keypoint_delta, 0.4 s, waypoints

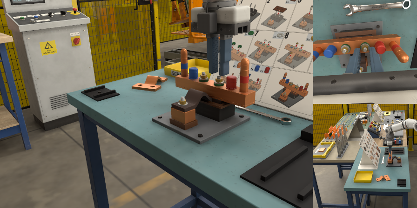R 119 155 578, 1 100 0, 61 -1 -79, 17. Base. Camera 1120, -2 36 93, 100 6 0

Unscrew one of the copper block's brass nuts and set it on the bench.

R501515500510501487489501513 B500500500
